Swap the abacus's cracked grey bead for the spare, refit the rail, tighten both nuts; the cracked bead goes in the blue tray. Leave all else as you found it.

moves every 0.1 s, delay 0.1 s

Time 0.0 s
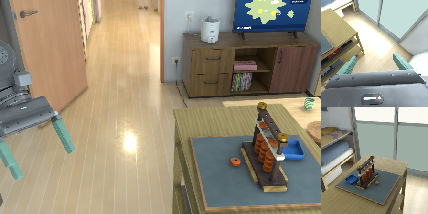C530 R443606373549573452441488420110e337517393

hold
B503501500
B510503500
B520505500
B529508500
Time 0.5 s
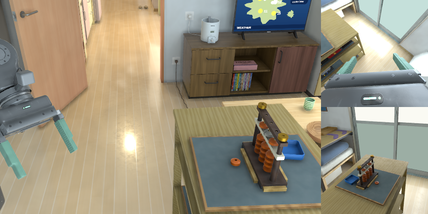C530 R447605374549573452441488420110e341517395

B538510500
B546512500
B552514500
B557515500
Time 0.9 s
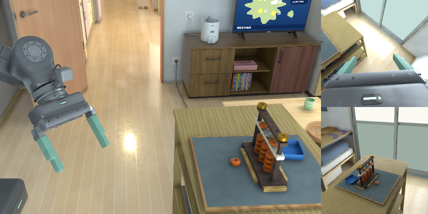C530 R467606379549573452441488420110e361517400

B561516500
B563517500
B564517500
B563516500
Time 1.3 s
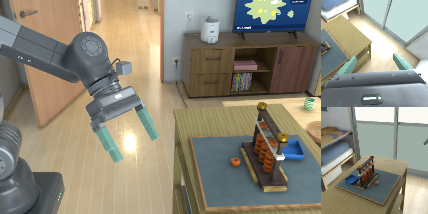C530 R495606387549573452441488420110e389517408

B560516500
B556515500
B551514500
B545512499
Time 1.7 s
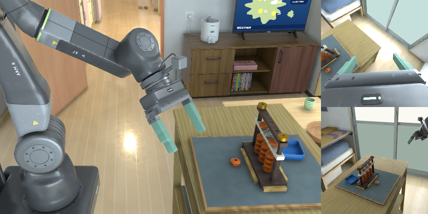C530 R521606394549573452441488420110e414517414

B537510499
B529507500
B519505501
B509503500
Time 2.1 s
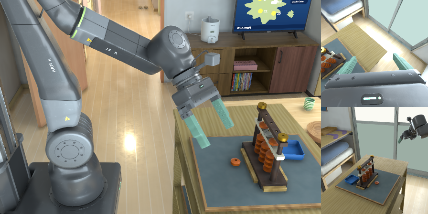C530 R535606398549573452441487420110e427517418

hold
hold
hold
hold
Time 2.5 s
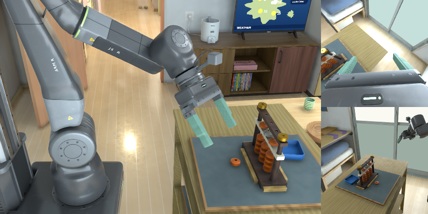C530 R534606398549573452441488420110e428517418

R501500501501501499460
R503501503506508496460
R507501505512516493460
R512502508519525489500
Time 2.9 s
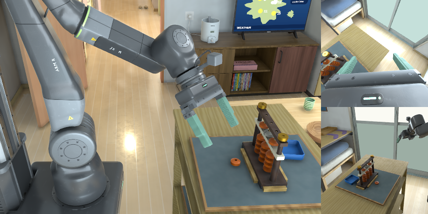C530 R536606399547575453431499428110e430517419

R514503511524533485500
R515504512526537484460
R516503512526539484479
R516503512525540485500
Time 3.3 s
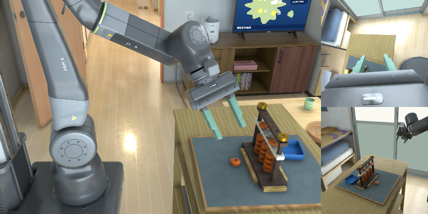C530 R543607404542581459409537481050e439516421

R515503512525541486500
R515503512524541486500
R516502512523542487500
R516502512522543488500
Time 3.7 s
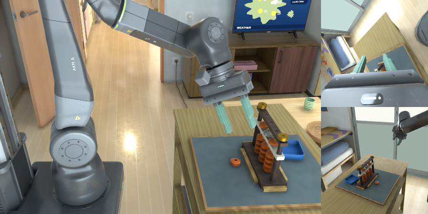C530 R550609409535587465430549552050e448516423

R515503512521543489500
R515503513521544490500
R515503512520545491500
R515503512519545491500
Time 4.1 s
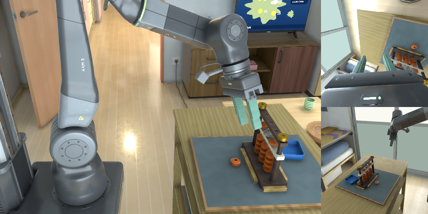C530 R557610415528592472490532594050e458517426

R515502512518546492500
R515501512517547493500
R515502512516547494500
R515503512515547495500
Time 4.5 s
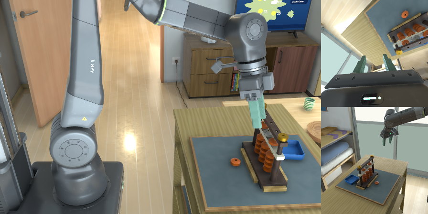C530 R564611420521596479559505581050e467519428

R515502512514547496500
R515502512513548496500
R514502512512548497500
R514502512511548498500
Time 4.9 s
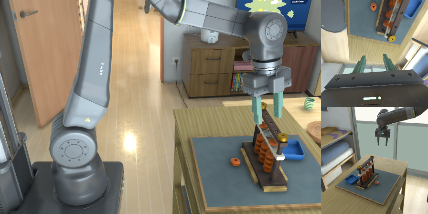C530 R571612426513598486598490519050e477522430

R515502512511549499500
R515502512510549500500
R514501512509549501500
R513501512507547502500
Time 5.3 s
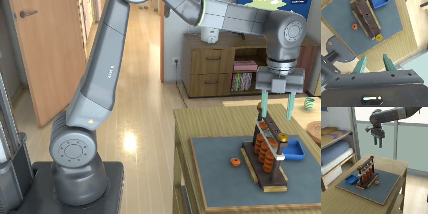C530 R578614431505600494583492445050e487527432

R513501510506543502500
R510501508504535502500
R506500506503525502500
R502500503502512501500
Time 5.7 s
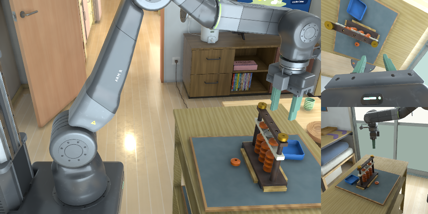C530 R583614435500600500544500410050e494530433

R500499500500503500500
hold
R499499500500500500500
R500501500
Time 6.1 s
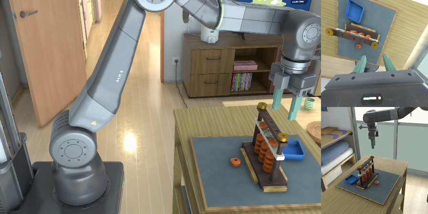C530 R583614435500600500541500409050e494530433

R502507500
R505515501
R508526502
R508533502500500500494
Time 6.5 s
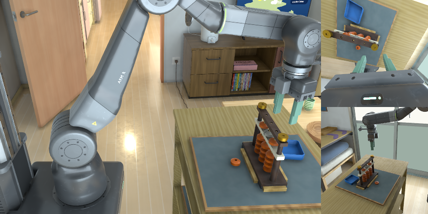C530 R586621436500600500541500409050e498533434

R505531502
R502525501
R500519500
R499513499
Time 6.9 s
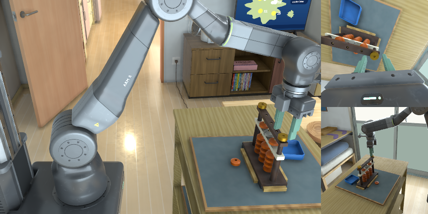C530 R588632436499600500541500409044e503536435

R499506499
hold
R499500500
hold
R499499500
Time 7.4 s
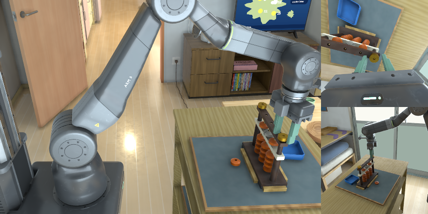C530 R588635436500600500541500409044e504537435

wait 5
R498499499
hold
hold
hold
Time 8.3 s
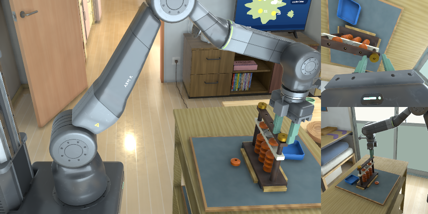C530 R588635436500600500541500409044e504537435

R499501500
R498502501500500499460
R498501501500500500460
R499499500501500500460
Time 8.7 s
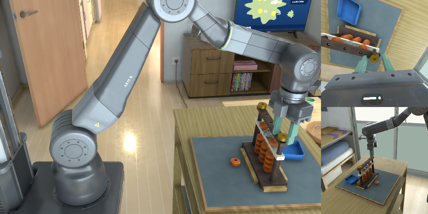C530 R587636437500600500541500409044e504537435

hold
R499499499500500500464
hold
R498499500500496500500
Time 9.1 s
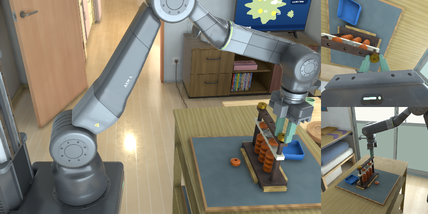C530 R588636436500600501541500409027e504537435

R498499500500476500500
R498499500500456500500
R498499500500447500500
R498499500500445500500
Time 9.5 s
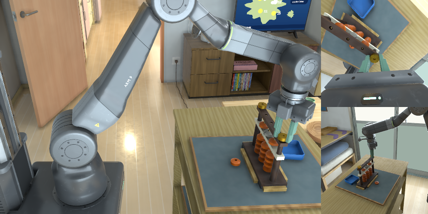C530 R588636436500600500583500444027e504537435

R498499500500445500500
R498499500500445499500
R498499500500445499500
R498499500500445500500
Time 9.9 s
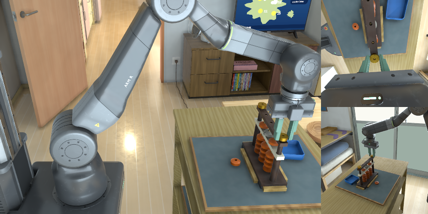C530 R588636436500600500597500524027e504537435

R499499500500445500500
R498499500500445500500
R498499500501445500500
R498499500501445500500
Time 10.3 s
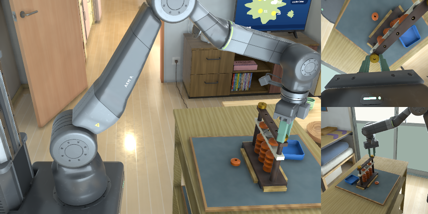C530 R588636436500600500547500588027e504537435

R498499500501445500500
R497499500501445500500
R497499500501445500500
R498499500501445500500
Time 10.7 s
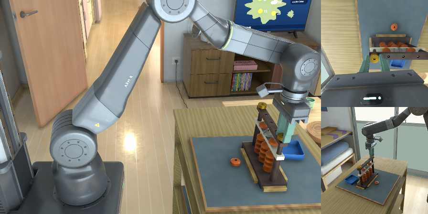C530 R588636437500600500466500594027e504537435

R498499500501445500500
R497499499501445500500
R498499499501445500500
R498499499500446500500
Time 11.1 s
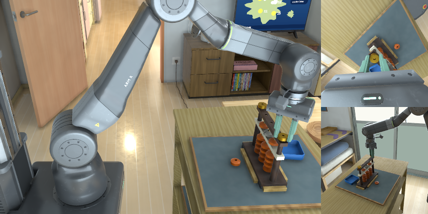C530 R588636437500600500407500538027e504537435

R498499499500446500500
R498499499500445500500
R498499499500445500500
R498499499500445500500
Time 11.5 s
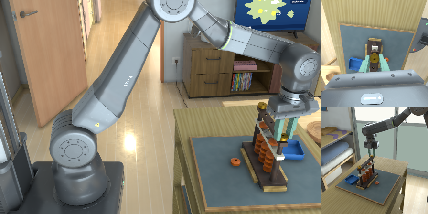C530 R588636437500600500410500457027e504537435

R498499499500445500500
R498499499500445500500
R498499499500445500500
R499499499500449500511
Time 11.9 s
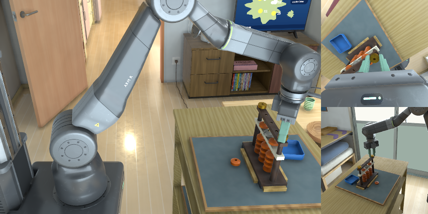C530 R588636437500600500472500404027e504537435

R499499499500468500500
hold
hold
hold
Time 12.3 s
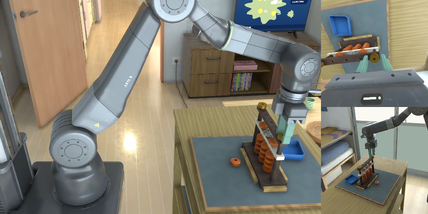C530 R587635436500600500500500400038e504537435

hold
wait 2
R499500500500523500500
R499500500500546500500
R499499500500553500500
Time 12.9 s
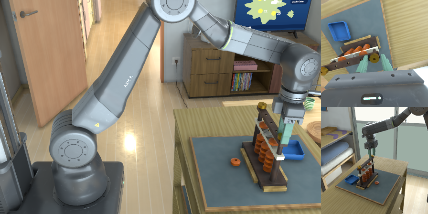C530 R588636436500600500465500406038e504537435

R498499500500554500500
R498499500500555500500
R499499500500554500500
R500499499500554500500
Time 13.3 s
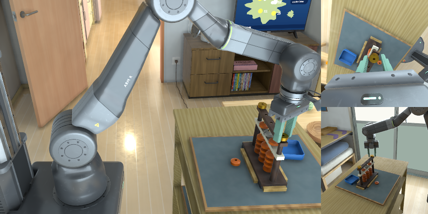C530 R587636437500600501407500463038e504537435

R499499499500554500500
R499499500500554500500
R499499500500554500500
R499500500500555501500
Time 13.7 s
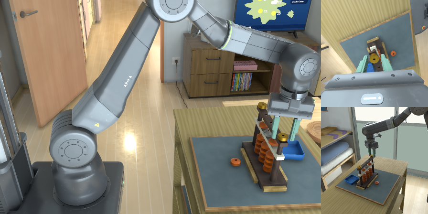C530 R587635437500600500410500544038e504536435

R499500500500555501500
R499499500500554500500
R499499499500554500500
R499499499500554500500
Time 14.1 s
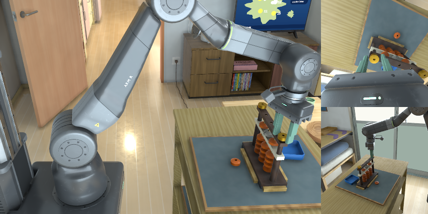C530 R587636437500600500472500596038e504537435

R499499500500554500500
R499499500500554500500
R499499500500554500500
R499500500500554500500
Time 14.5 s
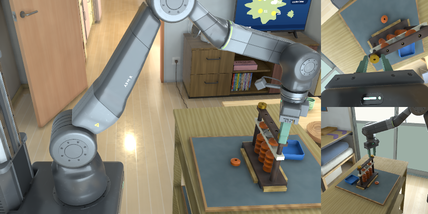C530 R587635437500600500553500585038e504537435

R499500500500555500500
R499499499500555500500
R499499499500554500500
R499499500500554500500
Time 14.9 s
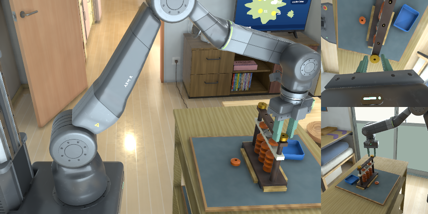C530 R587636437500600500598500518038e504537435

R499499500500554500500
R499499500500554500500
R499499499500554500500
R499500499500554500500
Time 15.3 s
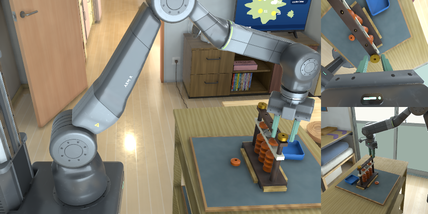C530 R587635437500600500579501439038e504537435

R499500500500551500500
R499499500500531500500
R499499500500510499500
hold
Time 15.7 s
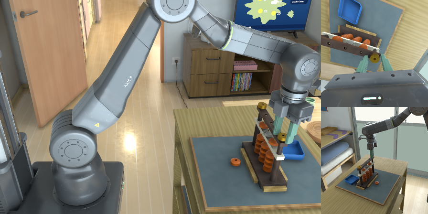C530 R588636437500600501541500409038e504537435

R499499500500500500485
hold
hold
hold
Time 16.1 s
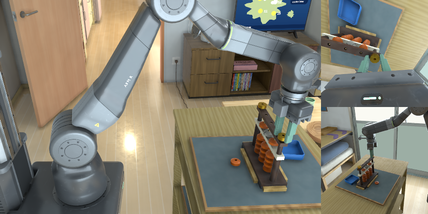C530 R588636437500600500541500409027e504537435

hold
hold
R498499500500496500494
R498499500500477500500
R498499500500456500500
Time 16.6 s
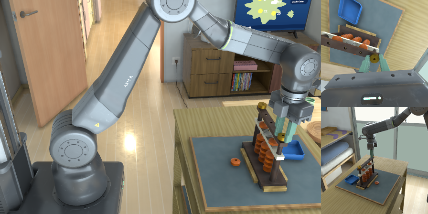C530 R588636437500600500554500416027e504537435

R498499500500447500500
R498499500500445500500
R498499500500445500500
R498499500500445500500
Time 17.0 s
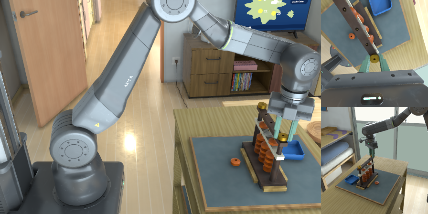C530 R588636437500600500598500483027e504537435

R498499500500445500500
R498499500500445500500
R498499500500445499500
R498499500500445500500
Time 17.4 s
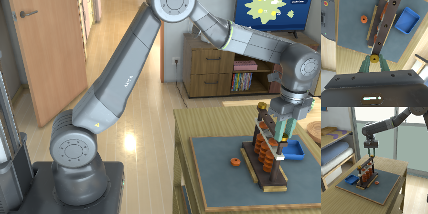C530 R588635437500600500579500562027e504537435

R499499500500445500500
R498499500501445500500
R498499500501446500500
R498499500501446500500
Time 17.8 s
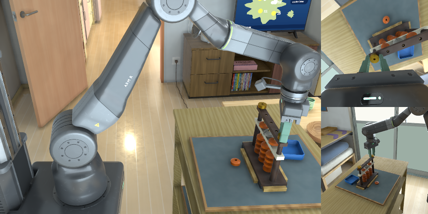C530 R588635437500600500507500600027e504537435

R498499500501445500500
R498499500501445500500
R498499500501445500500
R498499500501446500500
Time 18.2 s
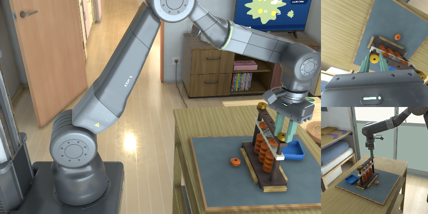C530 R588635437500600500430500572027e504537435

R498499500501446500500
R498499500500445500500
R498499500500445500500
R498499500500446500500
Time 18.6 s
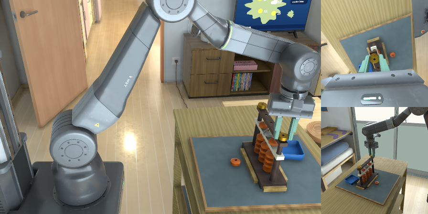C530 R588635437500600500400500496027e504536435

R498499500500446500500
R498499500500445500500
R498499500500445500500
R498499500500446500500
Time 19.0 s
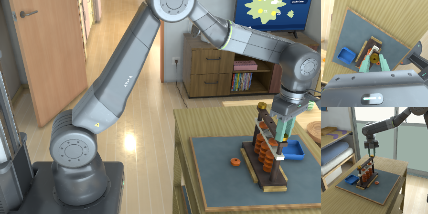C530 R588635437500600500436500423027e503536435

R498499500500446500500
R498499500500449500511
R498499500500468500500
R498499500500489500500
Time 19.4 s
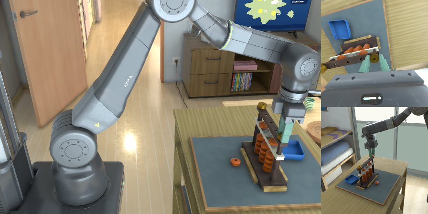C530 R587635437500600500498500400038e504536435

hold
hold
hold
R500500499500523500500
R499499499500547500500
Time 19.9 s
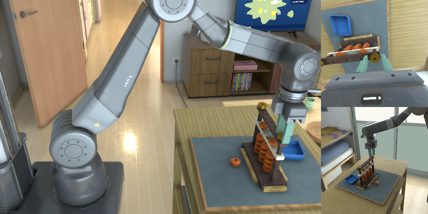C530 R587635437500600500495500400038e504537435

R499499500500554500500
R499499500500554500500
R499500500500554500500
R499500499500554500500
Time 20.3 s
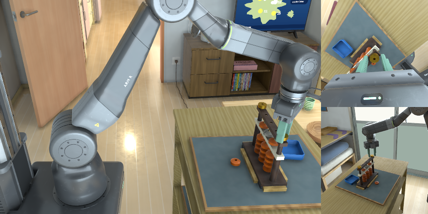C530 R587635437500600500423500436038e504537435

R499499499500554500500
R499499500500554500500
R499499500500555500500
R499499500500555500500
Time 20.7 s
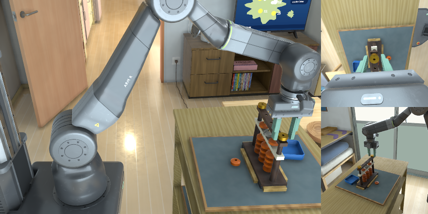C530 R587635437500600500401500514038e504537435

R499499499500554500500
R499499499500554500500
R499499500500554500500
R499500500501554500500
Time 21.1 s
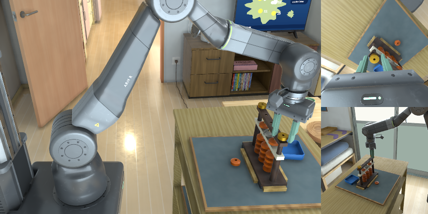C530 R587635436500600500444500583038e504537435

R499500500501554500500
R499499499500554500500
R499499500500554500500
R499499500500555500500
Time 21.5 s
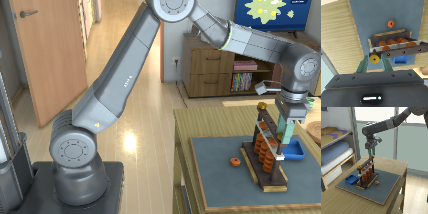C530 R587635436500600500524500597038e504537435

R499499499500555500500
R499499499500554500500
R499500500500554500500
R500500500500554500500
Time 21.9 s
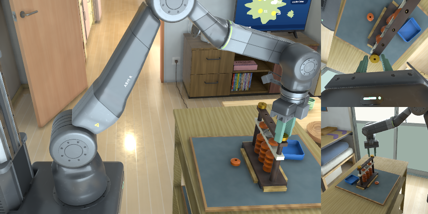C530 R587635436500600500588500547038e504537435

R500499500500554500500
R499499499501554500500
R498499500500554500500
R499499500500555500500
